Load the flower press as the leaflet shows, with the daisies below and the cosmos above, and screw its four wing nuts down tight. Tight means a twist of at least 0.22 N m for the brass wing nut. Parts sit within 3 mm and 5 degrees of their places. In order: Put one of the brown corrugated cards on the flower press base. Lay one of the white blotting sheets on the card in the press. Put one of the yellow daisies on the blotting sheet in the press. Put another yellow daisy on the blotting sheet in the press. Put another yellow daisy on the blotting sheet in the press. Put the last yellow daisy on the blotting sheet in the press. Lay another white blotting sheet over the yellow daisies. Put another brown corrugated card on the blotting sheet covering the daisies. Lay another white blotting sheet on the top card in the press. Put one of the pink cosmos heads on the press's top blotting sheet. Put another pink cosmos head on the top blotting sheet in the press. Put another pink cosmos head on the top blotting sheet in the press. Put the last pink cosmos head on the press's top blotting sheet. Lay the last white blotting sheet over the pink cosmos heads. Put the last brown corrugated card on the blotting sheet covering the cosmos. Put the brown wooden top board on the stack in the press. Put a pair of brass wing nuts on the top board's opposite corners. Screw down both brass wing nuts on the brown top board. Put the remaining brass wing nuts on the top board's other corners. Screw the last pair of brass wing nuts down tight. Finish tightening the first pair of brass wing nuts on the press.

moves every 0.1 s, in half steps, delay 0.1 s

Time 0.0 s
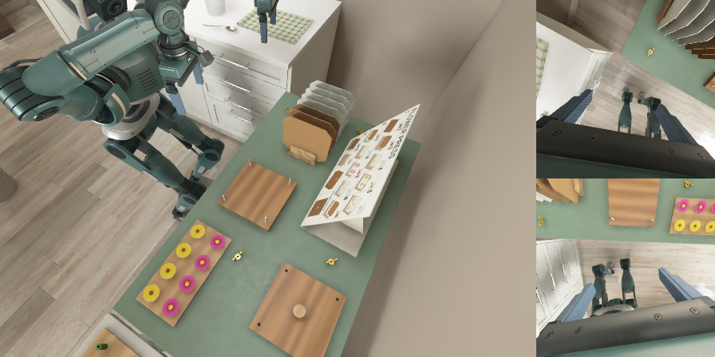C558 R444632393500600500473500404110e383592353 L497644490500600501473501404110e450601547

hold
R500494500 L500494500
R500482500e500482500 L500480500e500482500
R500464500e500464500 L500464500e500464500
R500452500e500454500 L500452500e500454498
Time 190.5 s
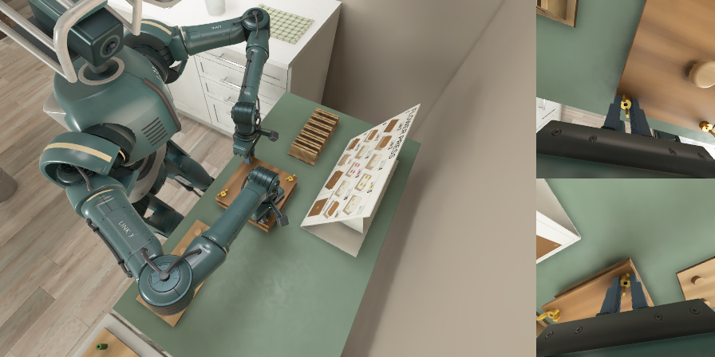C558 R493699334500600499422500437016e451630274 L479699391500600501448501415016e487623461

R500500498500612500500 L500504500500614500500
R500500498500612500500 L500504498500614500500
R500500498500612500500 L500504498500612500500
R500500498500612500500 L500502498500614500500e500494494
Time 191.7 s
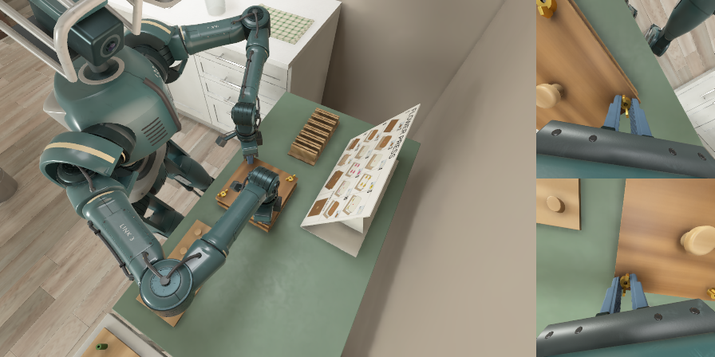C558 R493699334501600500525500597016e451633273 L479699391500600501492499600016e487621461

R498500500500610502500 L498502499500614500500
R498500500500612500500 L498502499500612500500
R498500500500612500500 L498502499499612502500e500498500
R498500500500612502500 L498502499499614502500
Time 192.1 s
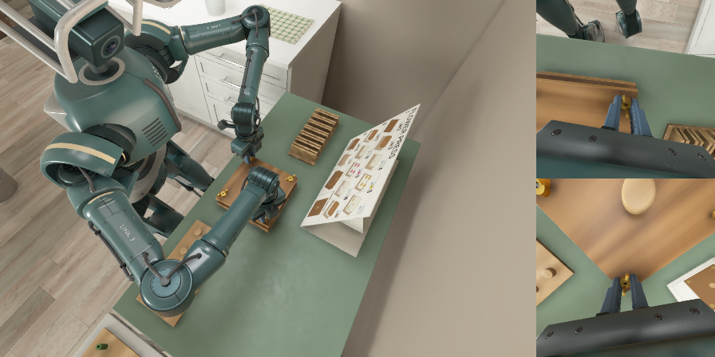C558 R493699334501600499589500546016e451634273 L479699391501600501568499573016e487620460

R498500500500612502500 L498502499500614500500
R500500500500604500500 L498502500500604500500
R500500500500564500500 L498502500498566500500e499498502
R500500500500524500500
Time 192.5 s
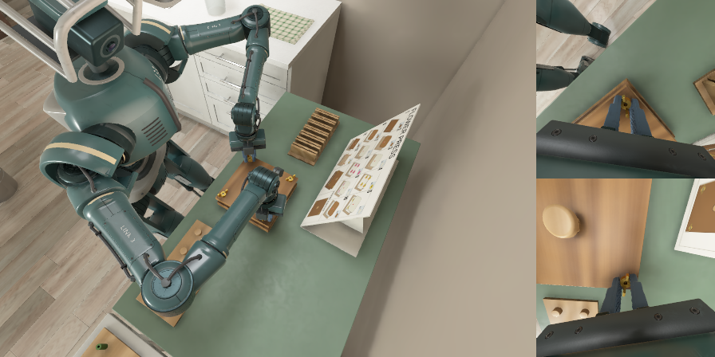C558 R493699334500600499596499471016e450635273 L479699391500600501600500504016e487620460

hold
hold
R500502500500500500510 L498502500500500500510
R500502500500500500508 L498502500500500502508
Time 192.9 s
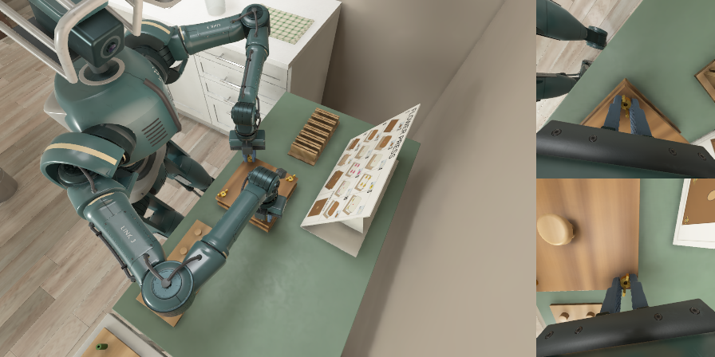C558 R493699334500600499594499467016e450636273 L479699391500600500600500499016e487620460

hold
R500500500 L502500500500498500500
R500498500500492500530 L502498500500492498530
R500498500500454500500e500490498 L500498500500454500500
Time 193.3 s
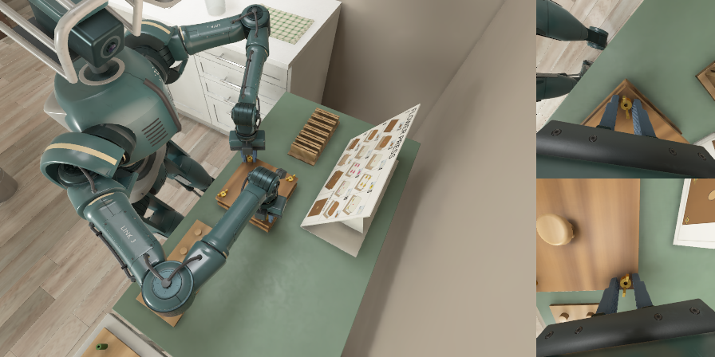C558 R493700334500600499595499467024e450636273 L479699391500600501600500500025e487620460

R500500500500412500500 L500500500500412500500
R500500500500392500500 L500500500502392500500
R500500500500388500500 L500500500502388500500
R500500500500388500500e500492500 L500500500500388500500e500498498
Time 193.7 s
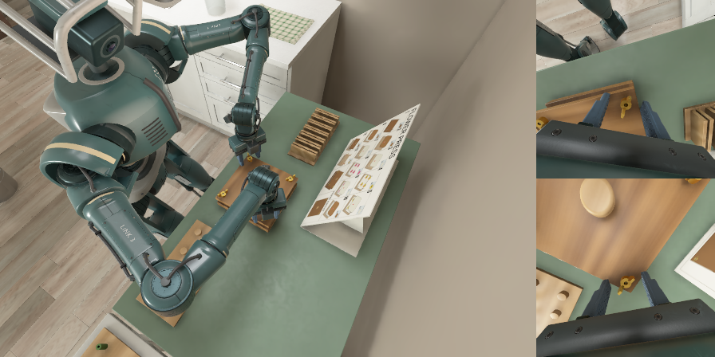C558 R493699334500600499595500531054e451635273 L479699391500600501580499560054e487620460

R500500500500388500500 L500500500500388500500
R500500500500388500500 L500500500500388500500
R500500500500388500500 L500502500500388500500
R500500500500390500500e500488498 L500500500500388500500e500500498
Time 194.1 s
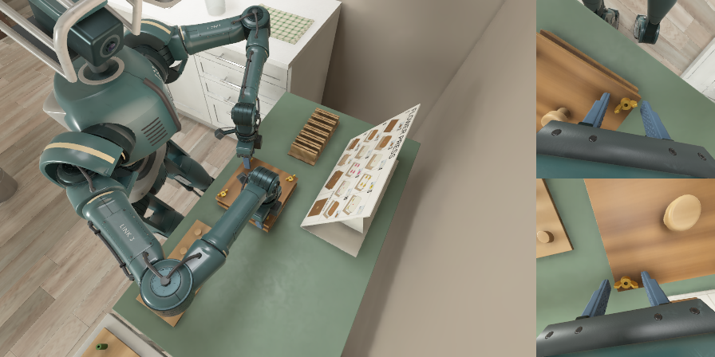C558 R493699334500600499541500591054e451633273 L479699391500600501509499600054e487621460

R500500500500390500500 L500500500500390500500
R500500500500388500500 L500500500500390500500
R500500500500388500500 L498500500500388500500e500500500
R500500500500388500500 L500498500500388500500
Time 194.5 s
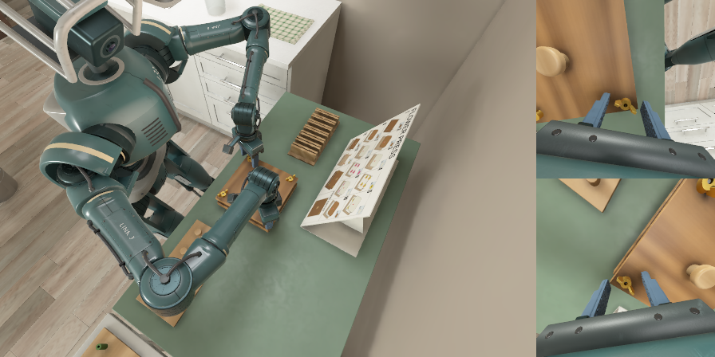C558 R493699334500600499460501592054e451632273 L479699391500600501432499574054e487621461

R500500500500388500500 L500500500500388500500
R500500500500388500500 L500500500500388500500
R500500500500390500500e500492500 L500500500500390500500e500498500
R500500500500390500500 L500500500500390500500
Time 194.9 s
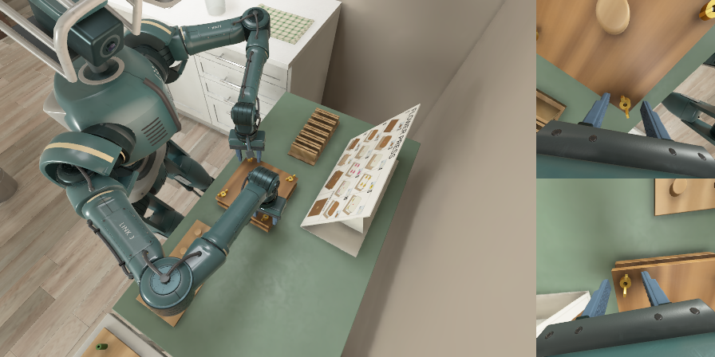C558 R493700334500600499405500531054e451632273 L479699391500600501400500499054e487622461

R500500500500388500500 L500500500500388502500
R500500500500388500500 L500500500500388502500e500502500
R500500500500388500500 L500500500500388500500
R500500500500388500500e500490498 L500500500502388500500
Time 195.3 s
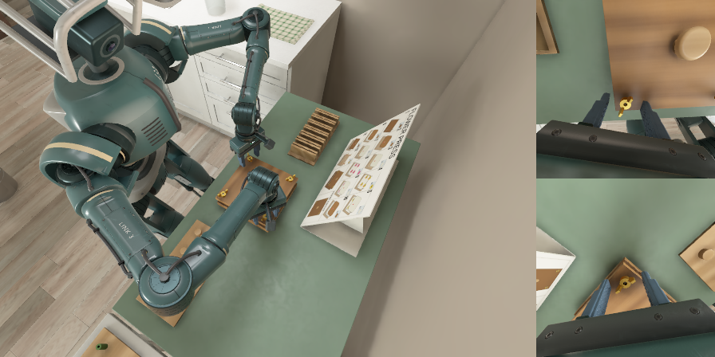C558 R493699334501600499413500451054e451631273 L479699391500600501434501425054e487622461

R500500500500388500500 L500500500500388500500
R500498500500388500500 L500500500500390500500
R500500500500390500500 L500500500500390500500e500500500
R500500500500390500500 L500500500500388500500
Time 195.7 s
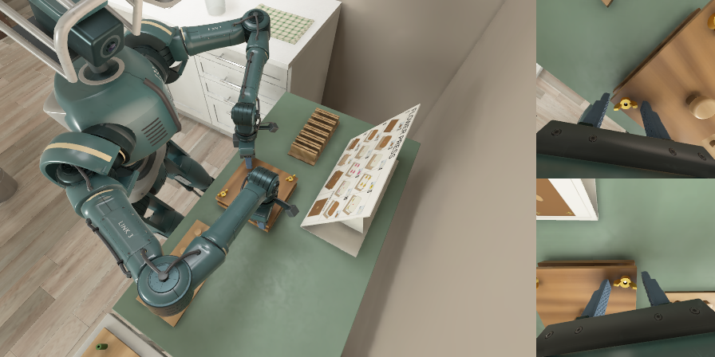C558 R493699334501600500478500402054e451629273 L479699391500600501511501401054e487623461

R500500500498388500500 L500500500500388500500
R500500500498388500500 L500500500500388500500e500504500
R500500500500396500500 L500500500500396500500
R500500500500436500500 L500500500500436500500
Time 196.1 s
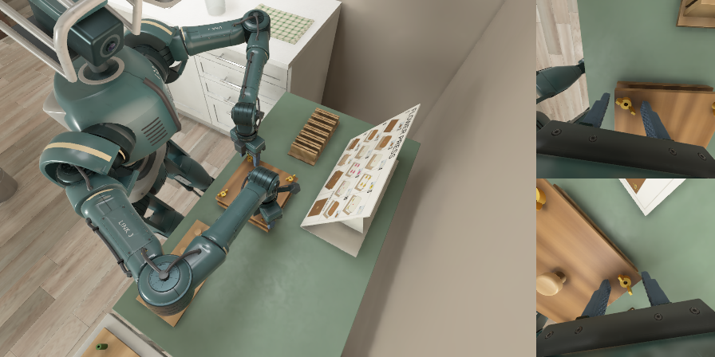C558 R493699334500600499557499418054e451629273 L479699391500600501581501441054e487624462

R500500500500476500500 L500500500500476500500
R500500500
R500500500500502500460 L500500500500500500460
R500500500500502500460 L500500500500502500460
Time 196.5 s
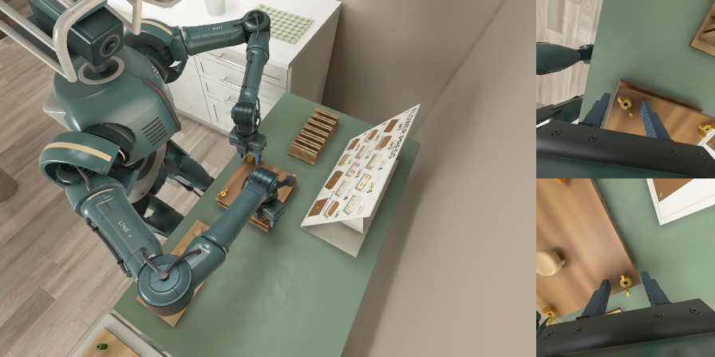C558 R493699334500600500572499431054e451629273 L479699390500600501591500458054e487624462

R500500500500500500460 L500500500500502500460
hold
hold
hold
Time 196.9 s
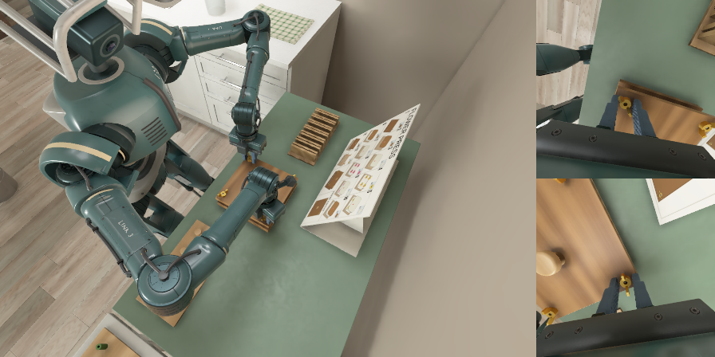C558 R493699334500600500572499430019e451629273 L479699390500600501590500457020e487624462

hold
hold
R500500500500508500493 L498500500500506500493
R500500500500546500500e502496500 L498500500500546500504
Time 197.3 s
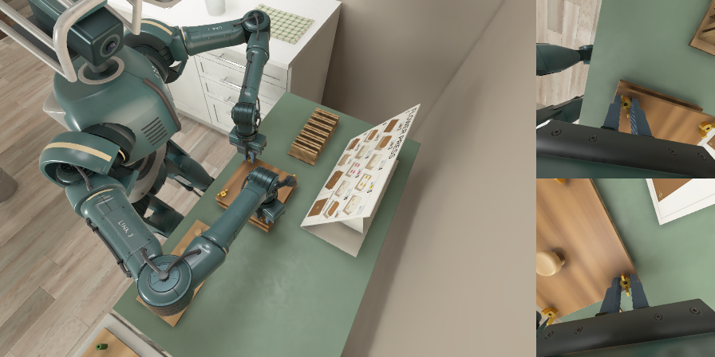C558 R493699334500600500571499430017e451629273 L479699391500600501590500457017e487624462

R500500500500588500500 L498500500500588500500e500492500
R500500500500608500500 L498500500500608500500
R500500500500612500500 L498500500500612500500
R500500500500612500500 L500500500500612500500e500496500
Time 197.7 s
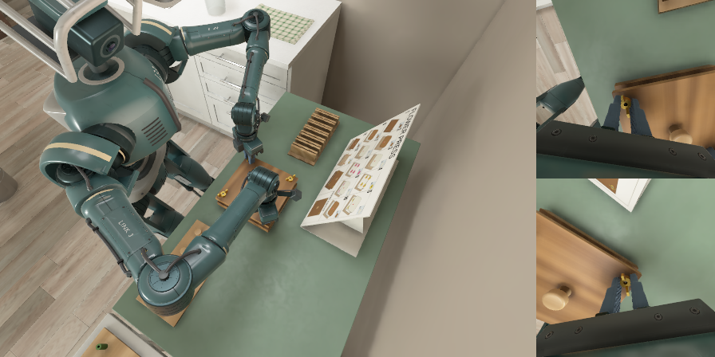C558 R493699334500600499515499401017e451629273 L479699391500600501547501412017e487623461

R500500500500612500500 L500500500500612500500
R500500498500612500500 L500500500500612500500
R500500498500612500500e499498502 L500500500500612500500e500494498
R500500498500612500500 L500500498500612500500
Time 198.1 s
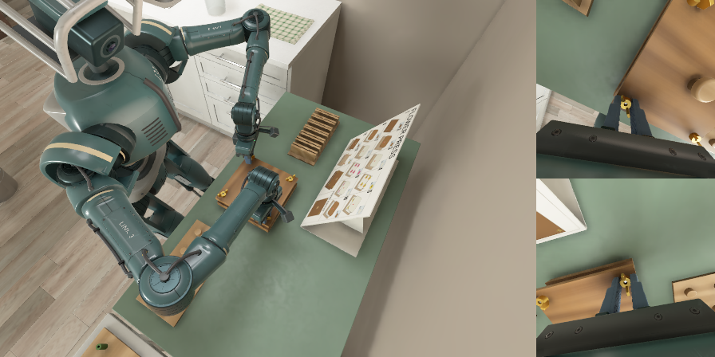C558 R493699334500600499437500423017e451630273 L479699391500600501465501406017e487623461

R500500498500610500500 L500500498500612500500
R500500498500612500500 L500500498500612500500e500494500
R500500498500612500500 L500500498500612500500
R500500498500612500500e500500500 L500500498500612500500
